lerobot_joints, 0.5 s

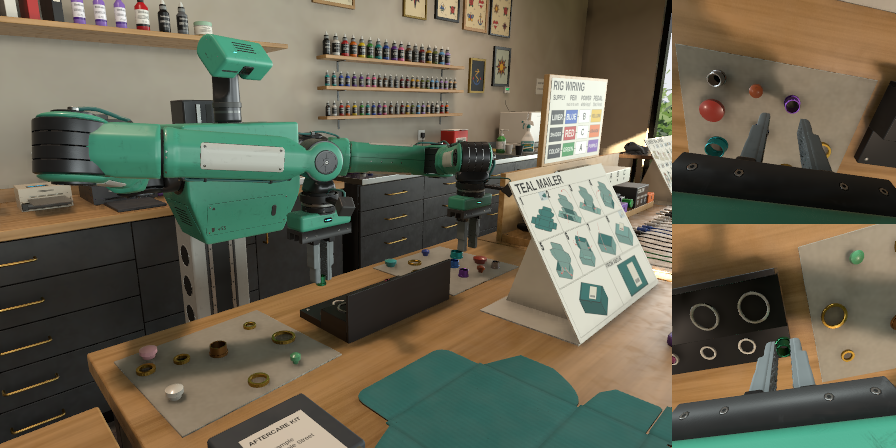R joints 103 29 -100 103 -80 84 -108, 554 -78 966, -1 0 -100, 2 -100 0, 15. L joints 81 61 -75 104 87 -97 44, 567 353 940, -1 -1 -100, 2 -100 1, 32. Torso joints 574. Base. Camera 1181 -541 1250, -76 61 -24, 63 78 -2
{"right_j1.pos": 102.7, "right_j2.pos": 28.7, "right_j3.pos": -99.6, "right_j4.pos": 102.8, "right_j5.pos": -79.7, "right_j6.pos": 84.4, "right_j7.pos": -108.4, "right_grip.pos": 14, "left_j1.pos": 80.6, "left_j2.pos": 60.6, "left_j3.pos": -75.2, "left_j4.pos": 104.3, "left_j5.pos": 87.4, "left_j6.pos": -97.4, "left_j7.pos": 43.9, "left_grip.pos": 29, "t1.pos": 573.7, "forward.pos": 0.0, "left.pos": 0.0, "turn_left.pos": 0.0}

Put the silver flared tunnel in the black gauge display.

{"right_j1.pos": 102.4, "right_j2.pos": 13.6, "right_j3.pos": -98.3, "right_j4.pos": 97.4, "right_j5.pos": -78.5, "right_j6.pos": 83.1, "right_j7.pos": -98.9, "right_grip.pos": 8, "left_j1.pos": 78.2, "left_j2.pos": 66.0, "left_j3.pos": -75.8, "left_j4.pos": 95.6, "left_j5.pos": 85.3, "left_j6.pos": -93.5, "left_j7.pos": 29.8, "left_grip.pos": 29, "t1.pos": 573.9, "forward.pos": 0.0, "left.pos": 0.0, "turn_left.pos": 0.0}
